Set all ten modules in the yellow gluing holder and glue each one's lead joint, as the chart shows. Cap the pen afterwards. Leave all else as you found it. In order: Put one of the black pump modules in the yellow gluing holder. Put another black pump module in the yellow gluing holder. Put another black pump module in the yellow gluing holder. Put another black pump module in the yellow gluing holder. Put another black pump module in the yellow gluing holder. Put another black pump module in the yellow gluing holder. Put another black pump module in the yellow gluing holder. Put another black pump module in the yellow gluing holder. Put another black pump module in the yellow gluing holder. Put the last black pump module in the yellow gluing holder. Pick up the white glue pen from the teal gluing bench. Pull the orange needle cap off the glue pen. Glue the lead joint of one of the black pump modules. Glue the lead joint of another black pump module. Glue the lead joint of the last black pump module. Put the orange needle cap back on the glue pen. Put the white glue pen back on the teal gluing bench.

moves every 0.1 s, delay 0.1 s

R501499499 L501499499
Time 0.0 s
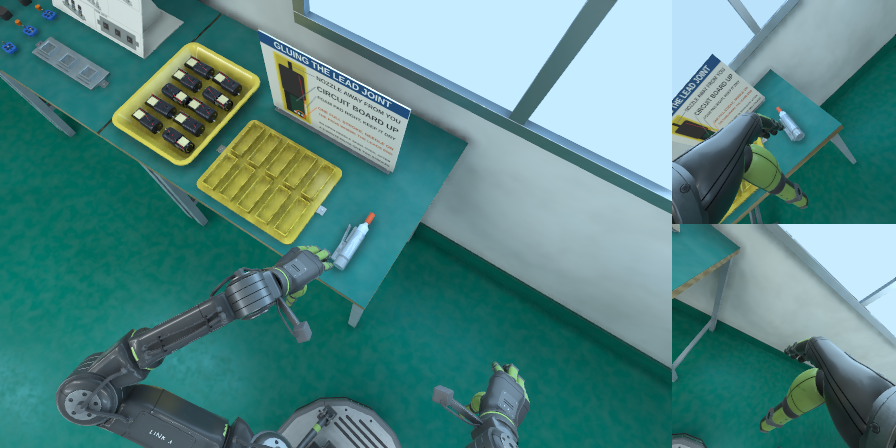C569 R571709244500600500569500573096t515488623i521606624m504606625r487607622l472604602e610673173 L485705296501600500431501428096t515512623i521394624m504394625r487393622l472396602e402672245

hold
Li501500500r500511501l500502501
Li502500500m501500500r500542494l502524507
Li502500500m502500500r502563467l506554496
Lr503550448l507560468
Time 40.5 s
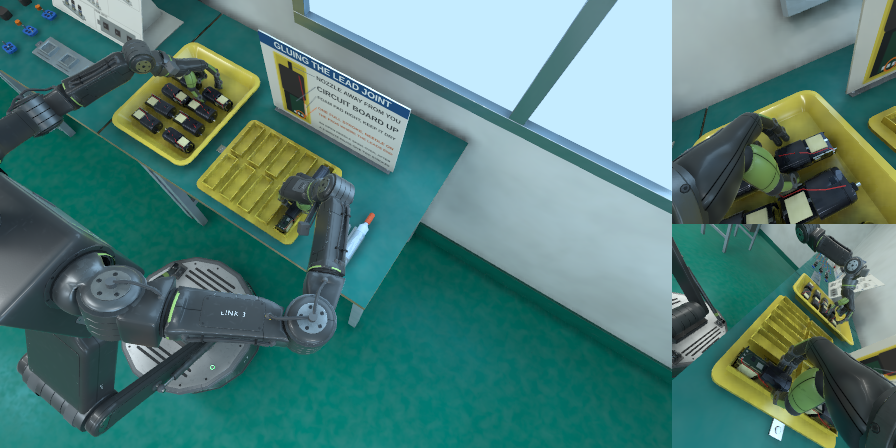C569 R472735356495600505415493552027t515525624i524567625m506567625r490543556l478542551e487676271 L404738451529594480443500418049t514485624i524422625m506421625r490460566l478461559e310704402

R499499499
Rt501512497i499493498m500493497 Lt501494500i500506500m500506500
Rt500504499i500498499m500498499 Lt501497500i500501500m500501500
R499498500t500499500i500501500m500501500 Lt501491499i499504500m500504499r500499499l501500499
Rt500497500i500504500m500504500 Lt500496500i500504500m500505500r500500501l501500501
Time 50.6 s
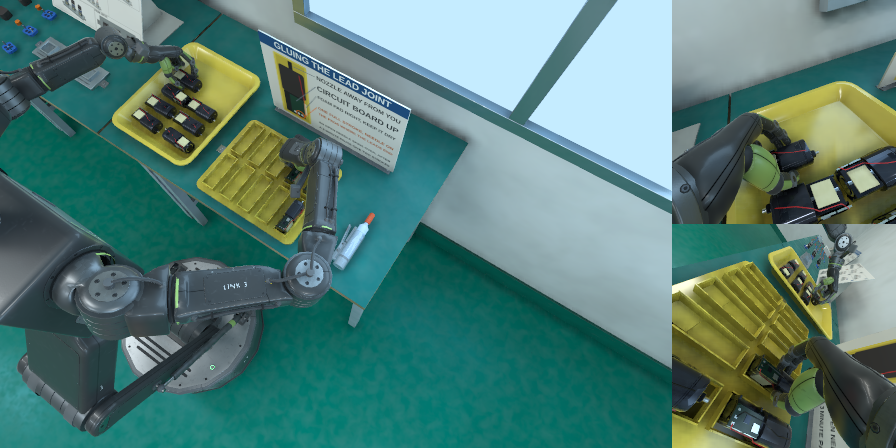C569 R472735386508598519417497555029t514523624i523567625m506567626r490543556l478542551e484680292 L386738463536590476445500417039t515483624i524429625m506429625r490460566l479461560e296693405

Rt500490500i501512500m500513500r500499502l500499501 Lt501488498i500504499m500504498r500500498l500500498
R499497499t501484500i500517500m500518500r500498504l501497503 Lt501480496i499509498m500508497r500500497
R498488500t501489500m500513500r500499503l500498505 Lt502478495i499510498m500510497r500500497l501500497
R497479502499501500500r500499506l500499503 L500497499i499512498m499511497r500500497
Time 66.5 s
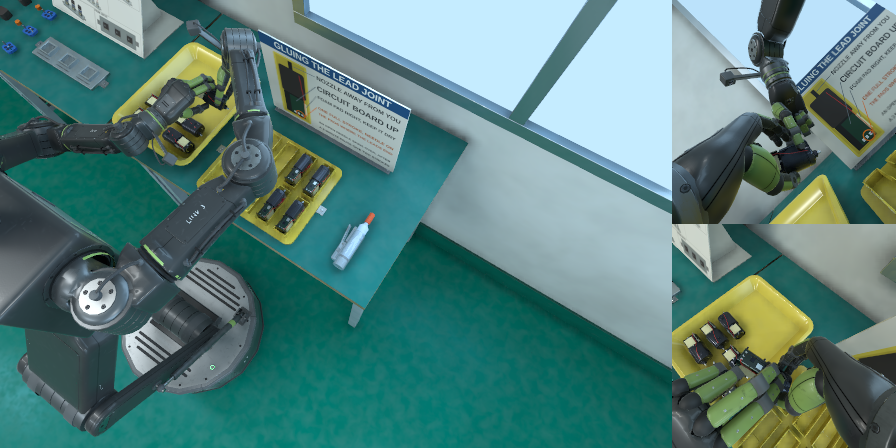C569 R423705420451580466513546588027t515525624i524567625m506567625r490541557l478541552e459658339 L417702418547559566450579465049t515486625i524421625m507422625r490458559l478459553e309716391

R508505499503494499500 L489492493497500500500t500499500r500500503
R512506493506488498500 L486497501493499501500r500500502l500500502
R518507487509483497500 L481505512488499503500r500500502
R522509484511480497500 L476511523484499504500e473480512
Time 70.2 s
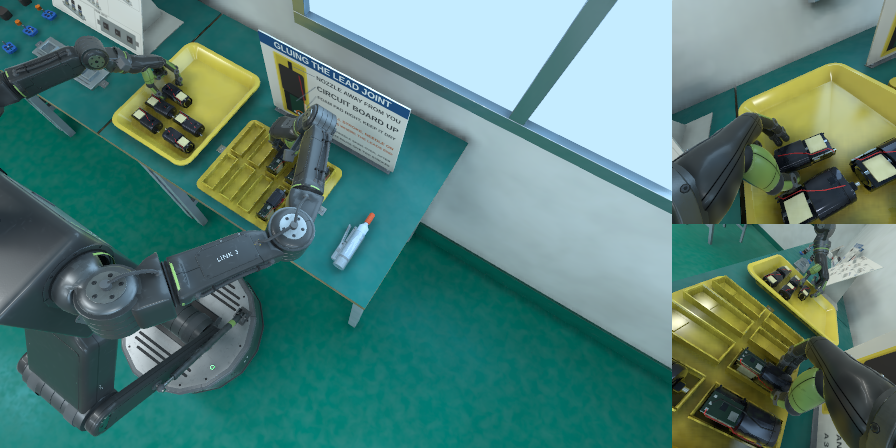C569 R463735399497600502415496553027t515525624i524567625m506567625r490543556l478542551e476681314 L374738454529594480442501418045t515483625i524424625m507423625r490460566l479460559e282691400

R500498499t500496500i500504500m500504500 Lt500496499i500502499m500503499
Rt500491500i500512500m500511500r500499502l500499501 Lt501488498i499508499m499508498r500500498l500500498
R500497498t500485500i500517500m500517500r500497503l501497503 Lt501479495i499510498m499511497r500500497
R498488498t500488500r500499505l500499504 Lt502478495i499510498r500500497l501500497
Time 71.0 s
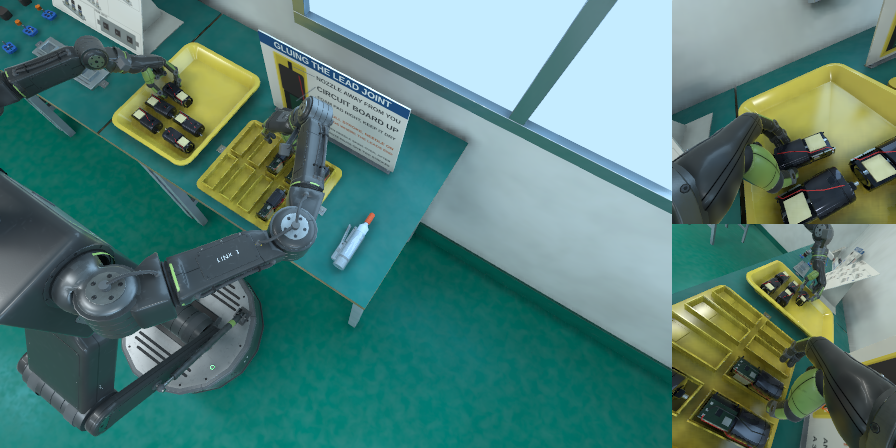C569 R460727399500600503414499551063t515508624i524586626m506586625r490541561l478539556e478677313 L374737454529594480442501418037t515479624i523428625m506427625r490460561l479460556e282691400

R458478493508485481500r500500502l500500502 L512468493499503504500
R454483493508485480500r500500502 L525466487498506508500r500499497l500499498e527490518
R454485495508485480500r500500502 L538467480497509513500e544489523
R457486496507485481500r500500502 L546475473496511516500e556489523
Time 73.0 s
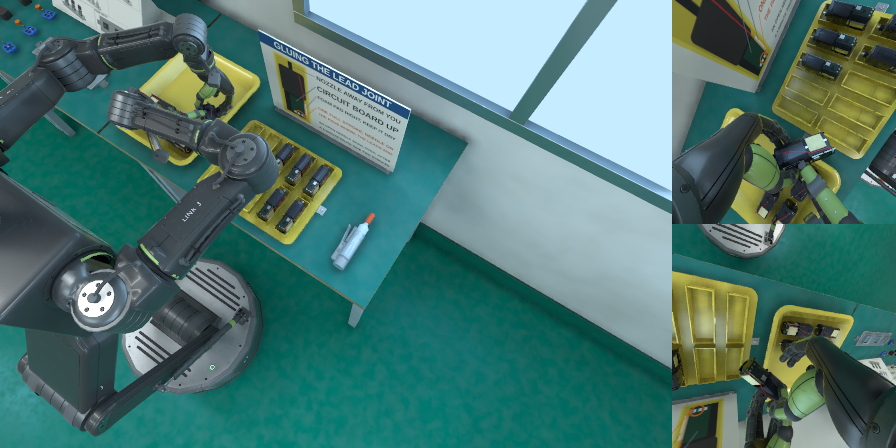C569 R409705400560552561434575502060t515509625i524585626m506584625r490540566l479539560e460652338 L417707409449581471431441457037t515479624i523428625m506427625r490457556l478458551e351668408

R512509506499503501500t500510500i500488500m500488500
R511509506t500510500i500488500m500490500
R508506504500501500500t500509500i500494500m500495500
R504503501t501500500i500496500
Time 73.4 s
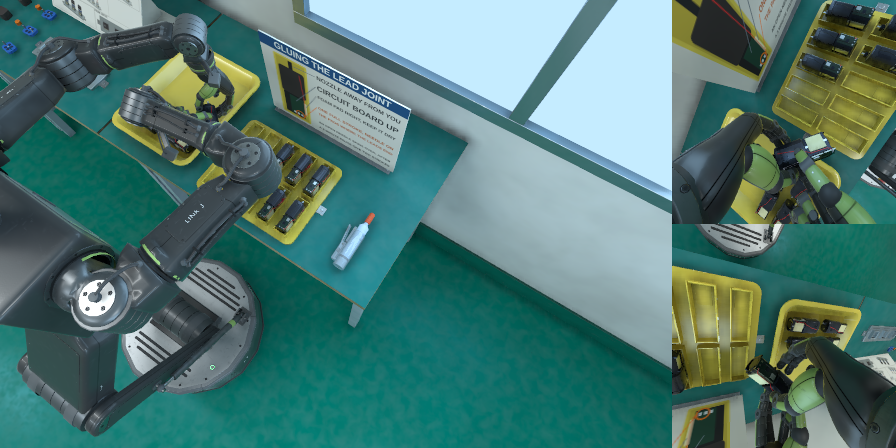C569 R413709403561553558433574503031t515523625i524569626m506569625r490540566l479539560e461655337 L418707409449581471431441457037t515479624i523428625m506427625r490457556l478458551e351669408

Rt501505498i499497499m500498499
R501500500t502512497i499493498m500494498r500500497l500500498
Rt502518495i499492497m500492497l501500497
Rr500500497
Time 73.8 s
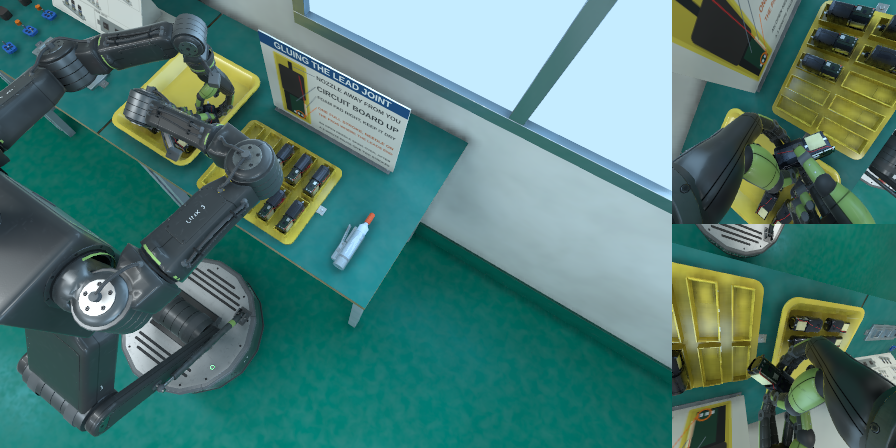C569 R414710403562554558433574503028t515524624i524567626m506567625r490540565l479539559e462656337 L418707409449581471431441457037t516479624i523427625m506427625r490457556l478458551e351669408

Ri499491498m500492498r500500497l501501497
Rr500500497
Rr500500497l500500498
Rr500500497l500500498
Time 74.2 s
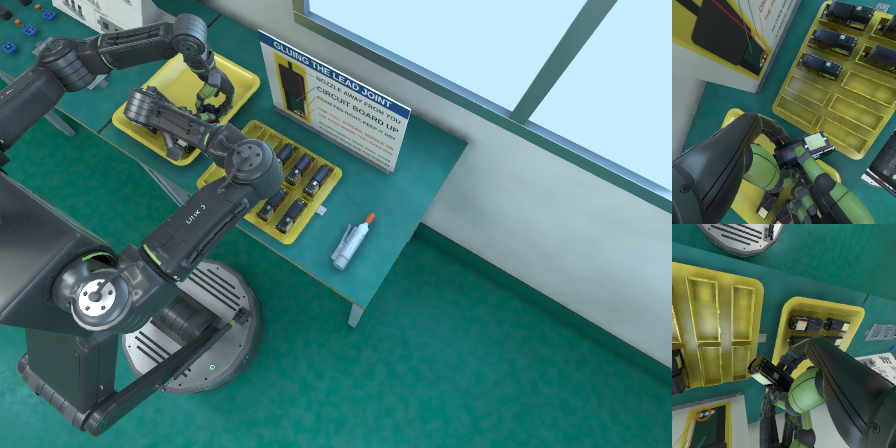C569 R414710403562554558433574503027t515525624i524567625m506567625r490540561l479540555e462656337 L418707409449581471431441457037t516479624i523427625m506427625r490457556l478458551e351669408

Lt500485497i500508499m500508498
Rr500501498l500501498 Lt500495499i500503499m500503499
L500498499t500501500i500499500m500499500
Lt500503500i499497500m500497500e501496500
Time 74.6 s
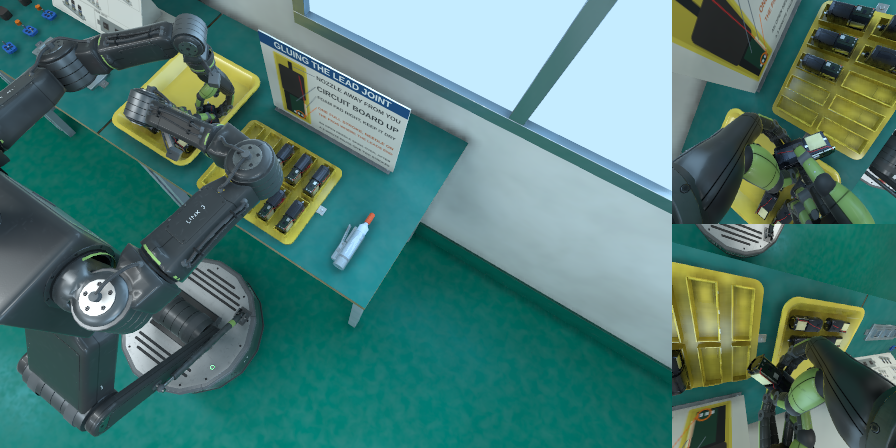C569 R414710403562554558433574503027t515525624i524567625m506567625r491540558l479540553e462656337 L418707410449581471431441457038t516479624i524426625m507426625r490457556l478458551e351669408

Rr499501499l500501499 L500498499t500505500i500496500m500496500
R499499499 L500497500i500497500m500497500
R498500498 L502495500e503494499
R496503497r500501499l500501499 L505490502r500500503l500501503e507488498
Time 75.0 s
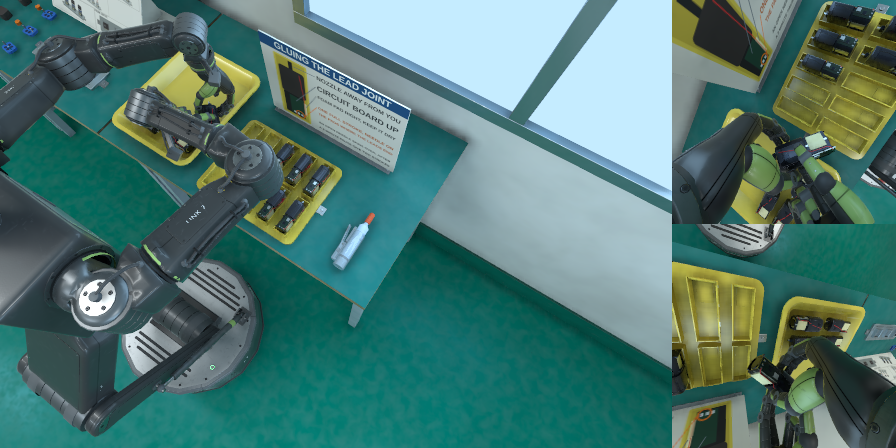C569 R414710403562553558433574504027t515525624i524567626m506567625r490541557l478541552e462656337 L418707410449581471431441457047t516484624i523422625m507422625r490457556l478458551e351667408

R496506495500500501500 L507486504500499499500r500501504
R502505490499503505500 L503489506500497496500r500502507l501502506
R510504485498508510500 L495496507501495493500t499501500
R516503480498511515500 L485505508502491489500r500500503l500500503
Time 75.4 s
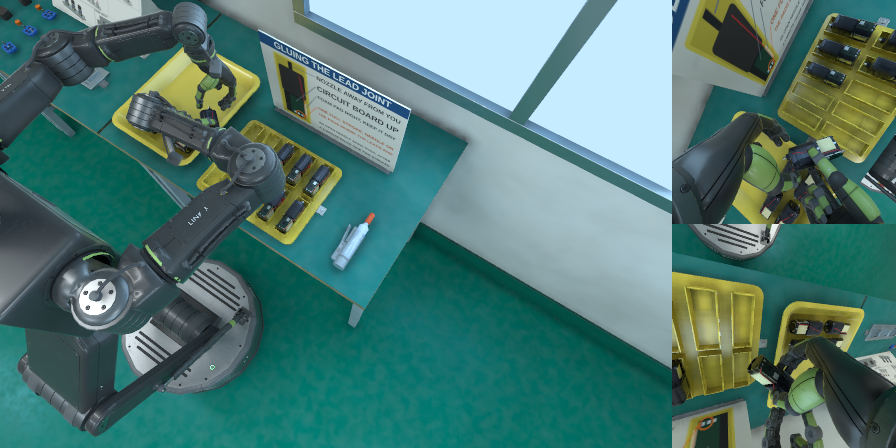C569 R415713400561557555429570505027t515525624i524567626m506567625r490542556l478542551e463657336 L420703412453583470430444455048t516485624i523422625m507422625r490459562l479460556e352663408

R520504476497513518500e530508467 L477512508502489486500r500500502l500500502
R522504474497514519500 L473515507503488484500r500500502l500500502
R522504474497514519500 L473516506502488483500
R523504474497514519500 L474516506502488484500r500500502
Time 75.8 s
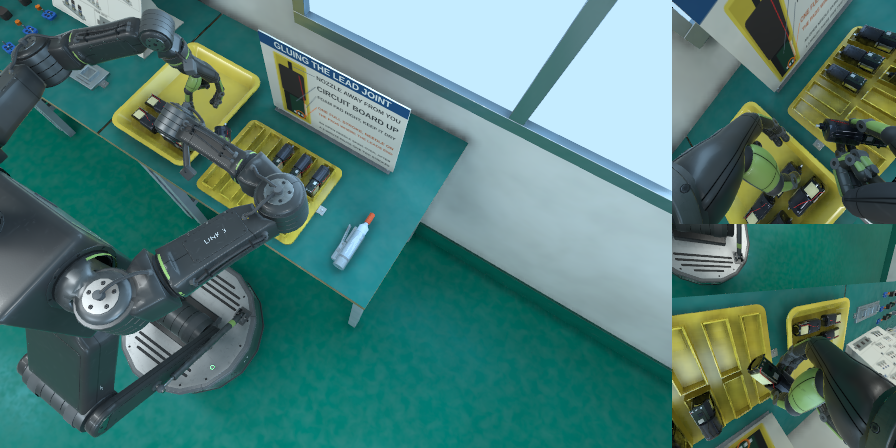C569 R423715390552574541415550518027t515525624i524567626m506567625r490542556l478542551e474661323 L411708416477592468429461442049t515485624i523422625m507422625r490459565l478460559e333672414

R524505474496514519500 L474517506502488484500
R524505474496515520500 L473517506503488484500
R524505473497515520500 L473518506503488484500
R523507473497514519500 L474519505502488484500
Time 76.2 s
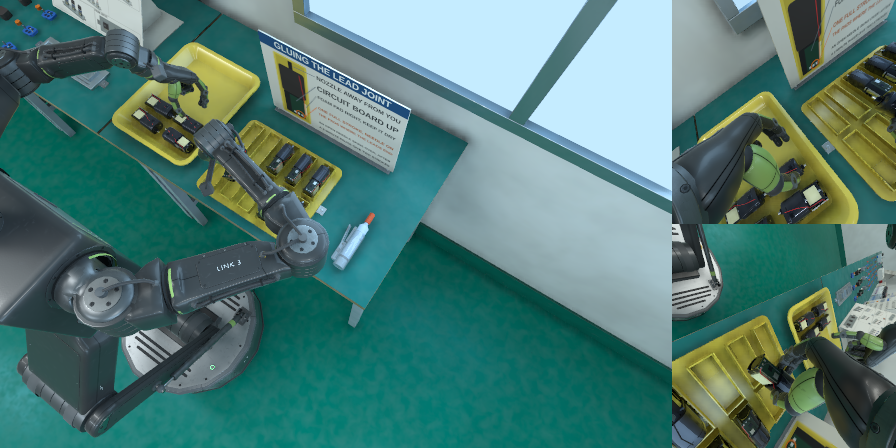C569 R433718379535590527410525535027t515525624i524567626m506567625r490542556l478542551e484667303 L401716419505595470433481428049t515485624i523422625m507422625r490459566l478460559e309681413

R523510475497514518500 L476520505502488484500
R520513480497513517500 L481519503502490486500
R515515484497510514500 L487518501501492489500
R509516490498506509500e500504482 L493516501501495493500
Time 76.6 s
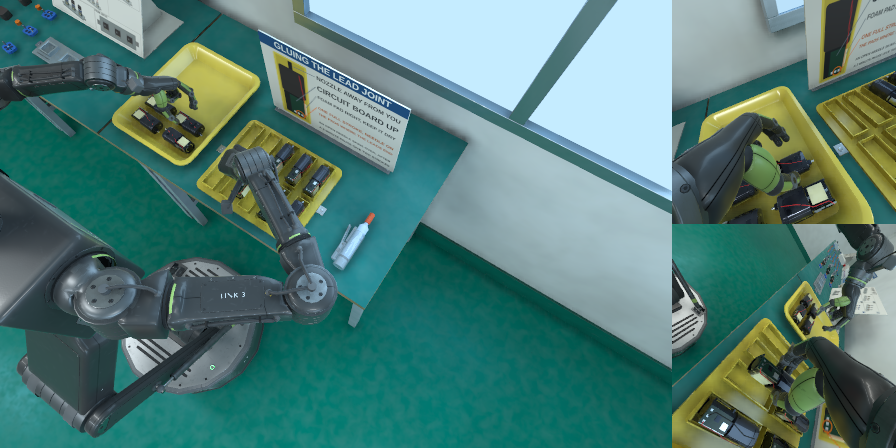C569 R441723369515597518415503552027t515525624i524567626m506567625r490542556l478542551e488671283 L393725421531592475443497418049t515485624i523422625m507422625r490459566l478460559e289687406

R504516495499503504500 L496514500
R501510498 L498508500500499499500
hold
L499499499
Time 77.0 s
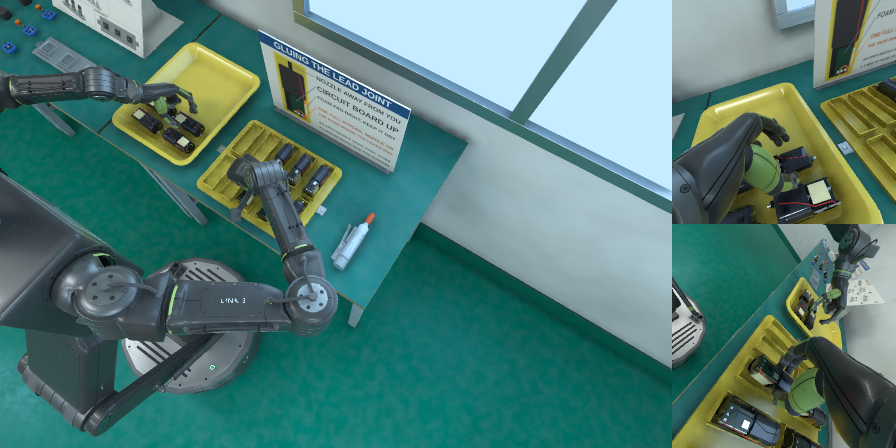C569 R443729367510598516417499555027t515525624i524567626m506567625r490542556l478542551e488673278 L392730422536590477446500416049t515485624i523422625m507422625r490459566l478460559e285689403

hold
hold
Rt501516496m499491496r500501500
hold
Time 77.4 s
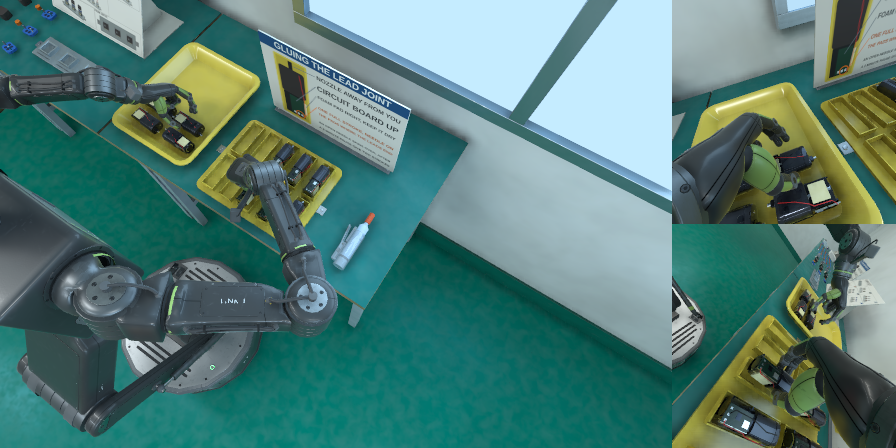C569 R443729367510598516417499555027t515525624i524567626m506567625r490542556l478542551e488673278 L392730422536590477446500416049t515485624i523422625m507422625r490459566l478460559e285689403

R499498500
hold
R500499500
hold
hold
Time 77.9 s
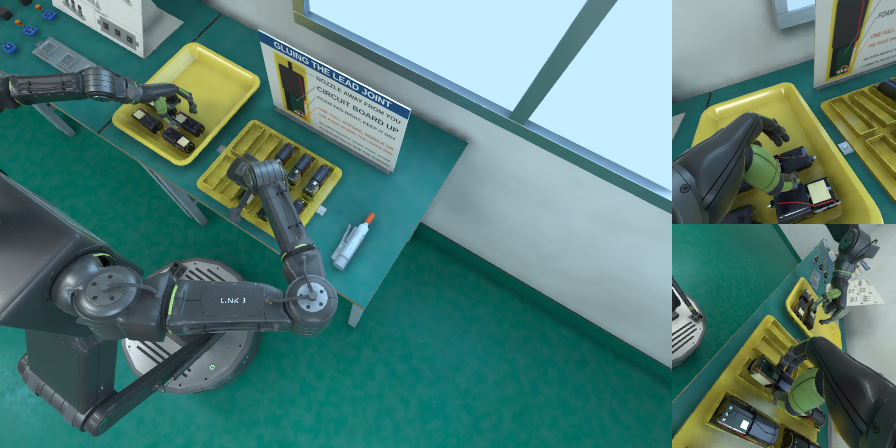C569 R443729367510598516417499555027t515525624i524566626m506566625r490543556l478542551e488673279 L392730422536590477446500416049t515485624i523422625m507422625r490459566l478460559e285689403

R499502500499499502500 L500504501
R499505501498497504500 L500510503501500499500
R499508501498497503500 L500512502
R499510500 L500511501
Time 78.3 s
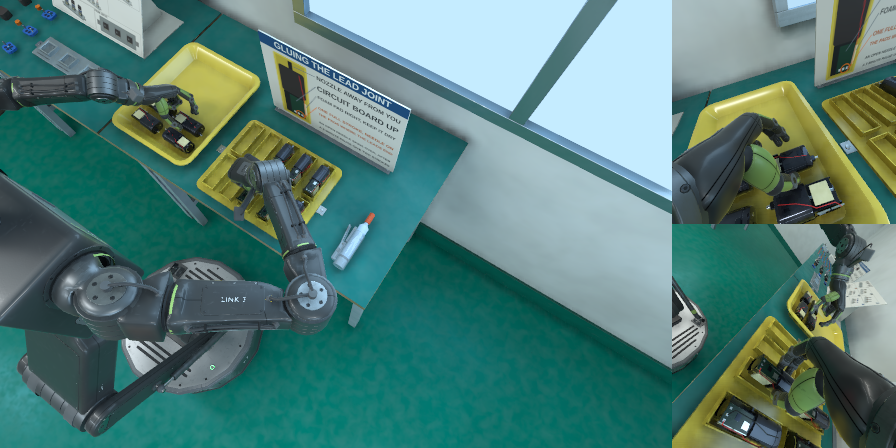C569 R442731368506599515415497553027t515525624i524566626m506566625r490543556l478542551e487674279 L392732423536590478446501416049t515485624i523422625m507422625r490459566l478460559e285690402

R499510499 L501510500
R500508499 L501508500
R500506499 L500506500
R499504499 L500504500
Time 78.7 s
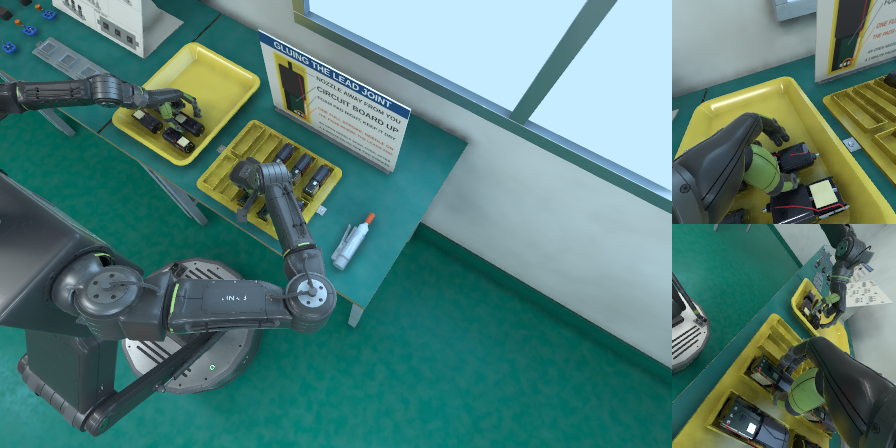C569 R442735368506599514415497552027t515524624i524566626m506566625r490543556l478542551e487676280 L393737423536590478446501416049t515485624i523422625m507422625r490459566l478460559e285692402

L500502500
Rt500517496m500493498
hold
hold
R500499499t500508499i499496499m500496499 Lt500489500i500505500m500505500
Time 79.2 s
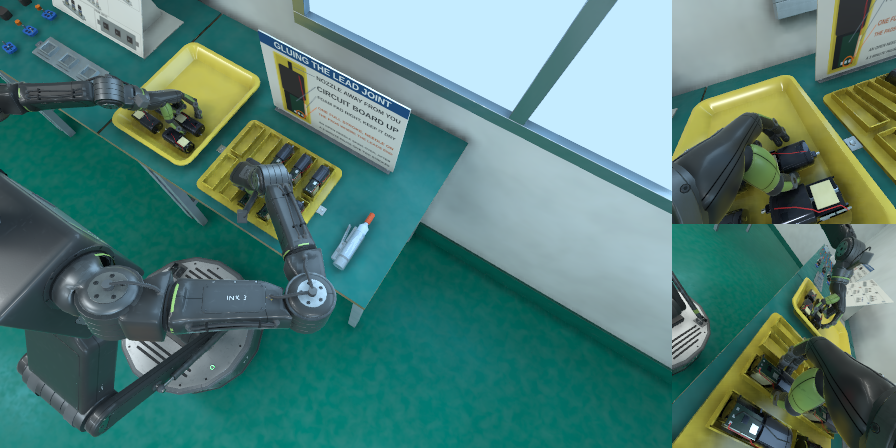C569 R442736368506599514415497553027t515524624i524566626m506566625r490543556l478542551e487676280 L393738423536590478446501416049t515485624i523422625m507422625r490459566l478460559e286692401

Rt501500500i500499500m500499500
Rt500498500i500502500m500502500 Lt500495500i500505500m500505500
Rt500496500i500504500m500504500 Li500501500m500501500
Rt500491500i500513500m500511500r500499502l500499501 Lt501491498i500504499m500504498r500500498l501500499
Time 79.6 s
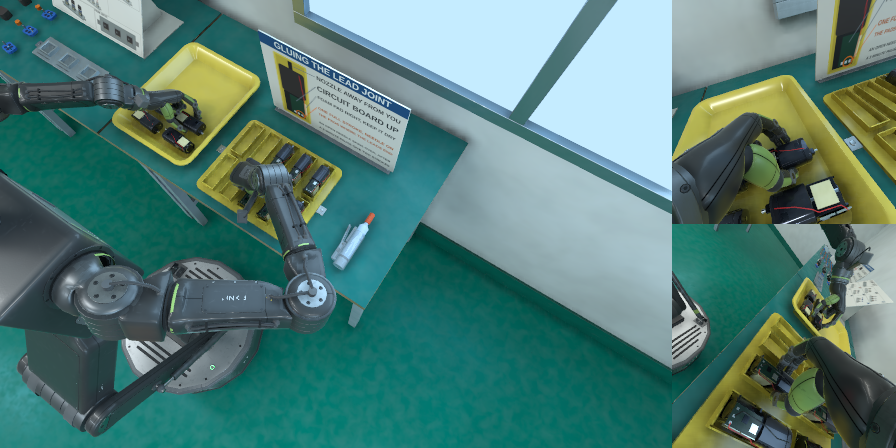C569 R442735368506599514415497552030t515522624i524567626m506567625r490543556l478542551e487676280 L393738423537590478446501416039t515479625i524425625m507425626r490459566l478460559e286692401

R499497499t500485500i500518500m500517500r500497503l501497503 Lt502482496i499507499m499507498r500500497l500500497
R499487501t500489500i500514500r500498506l501498506 Lt502478494i499510498m499510497r500500497l501500497
R499477504500501500500r500499504l500500504 L499498499r500500497
R498474508497506502500i500501500r500500503l500500503 L499491499i499512498m500511497r500500497l501499498
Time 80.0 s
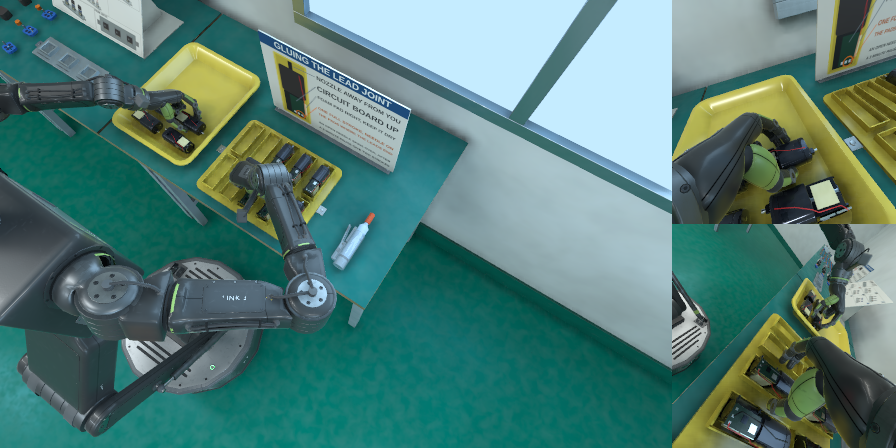C569 R442734368506599514415497552060t515509625i524584626m506583625r490540560l479540554e487676280 L393738423536590478446501416037t515477624i523425625m506426625r490459564l479460557e286692401

R497474512493512503500r500500502l500500502 L500484499r500500497l500500498
R497474519490517505500m501500500r500500502e500486524 L501478499502501500500r500500497l500500498
R496474527488520506500r500500502l500500502 L502476499505501500500r500500497l500500498
R494476532487521507500r500500502 L504476498511500499500
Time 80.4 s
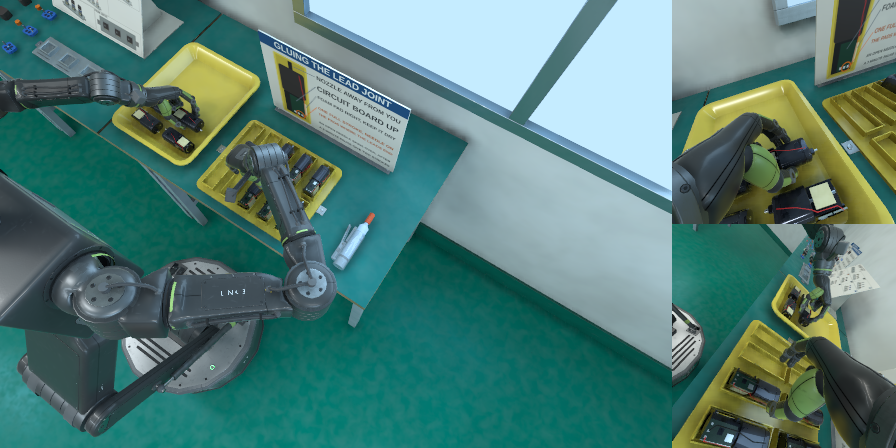C569 R441723373503600504424499565063t515508624i524586626m506585625r490540563l478540557e487671287 L393732423536591478446502416037t515478624i523426625m506426625r490460560l479460554e285690402

R493478534487522507500r500500502 L506477496516500498500t501479495i499511498r500499498l500499498
R493480535488522506500 L509476494520501498500
R494481535488522506500l501499501 L511476494521501498500
R494481536487522507500 L516478493522501497500r499499499l500499499
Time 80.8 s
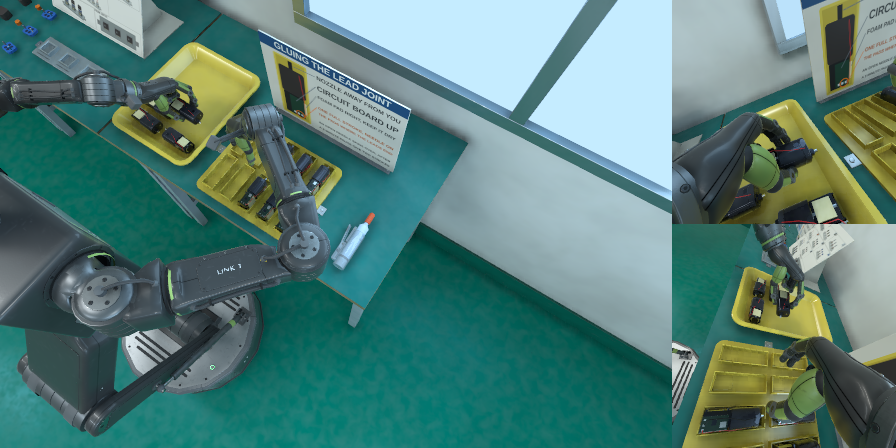C569 R438714387491599486448508585063t515508624i524586626m507585625r490540566l478540559e484667303 L395723423538592498446521419037t514478624i523426625m506426625r490459558l478459552e287691403

R494482535487522507500 L519481492522501497500
R493482535488521506500 L520483491522501497500
R494482535488521506500e477484536 L520484492522501497500r500499499
R494482534488522506500 L521484492522501497500
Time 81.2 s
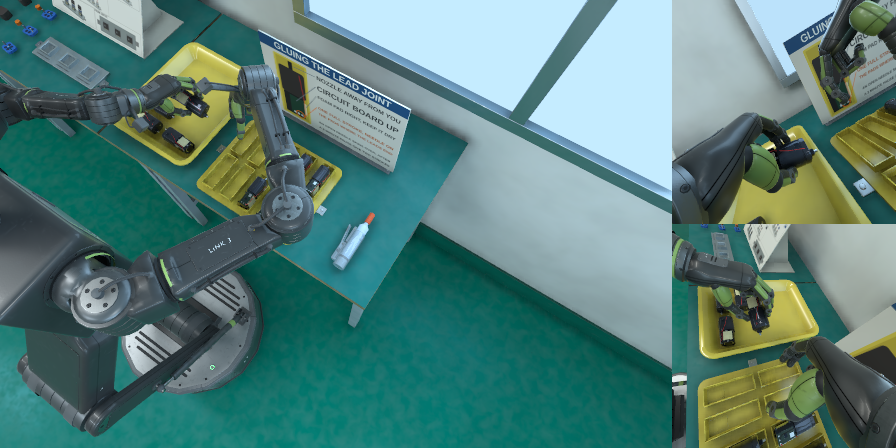C569 R435706402474592472476522595063t515508624i524586626m507585625r490540566l479539560e476662320 L403714421542587527446548430037t514478624i523426625m506426625r490458557l478458551e294697403

R493482534488522506500 L521484492522500498500
R492485531489520506500 L520485493522500498500
R492489527490517505500 L519486494521501497500e520509498
R491495519493512503500 L517488494518501497500e516506499
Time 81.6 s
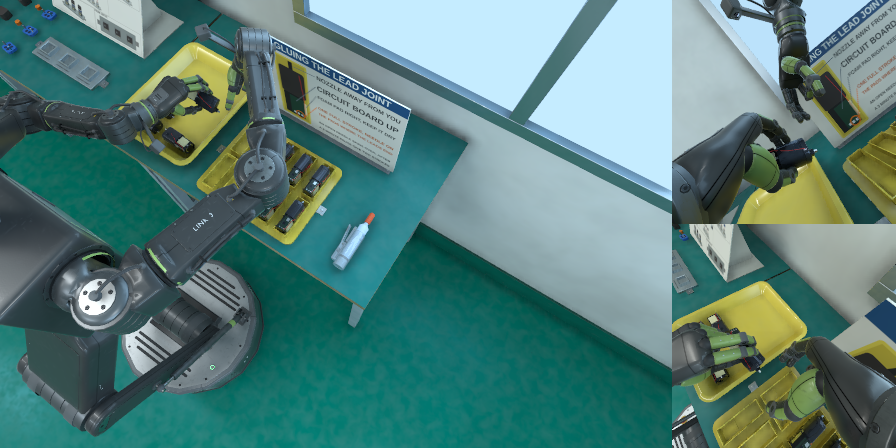C569 R431699417455583466502539592063t515508624i524586626m507585625r490540566l479539560e464656334 L412707420545572553448569450037t514478624i523426625m506426625r490457556l478458551e304703401

R490501511497506501500 L513489495514501498500
R494502503 L507494497508500499500
R498501499
L500499498
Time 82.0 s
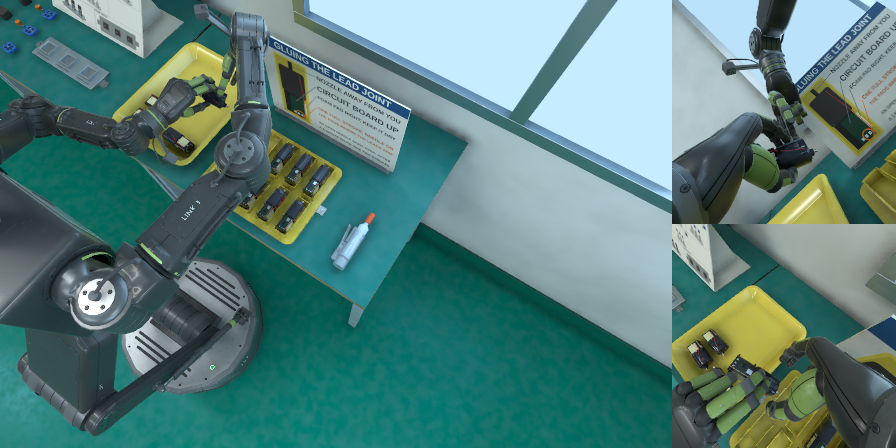C569 R427698423449579466512545588063t515508624i524586626m507585625r490540566l479539560e457655341 L418703419547559566450579465037t514478624i523426625m506426625r490457556l478458551e309705401

R500499498500500500500
R499500498t500506500i500496500m500494500
R495505496t500512500i500490500m500488500
R491510493t500511500i500489500m500488500
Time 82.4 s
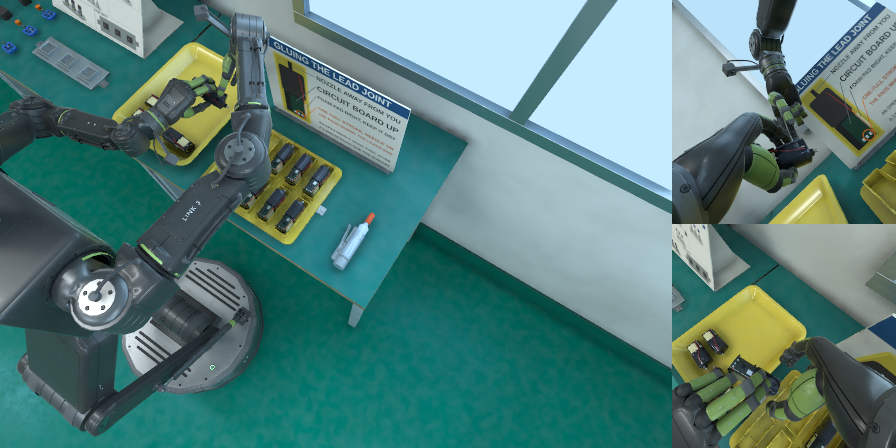C569 R427698423449579466512545588060t515509625i524585626m507584625r490540566l479539560e457656341 L418703418547559566450579465037t514478624i523426625m506426625r490457556l478458551e309705401

R490512492t500511500i500488500m500488500
R491512492t500510500i500488500m500490500
R494508494500500499500t500509500i500493500m500495500
R497504496t501500500i500495500m499500500 Lt503479495
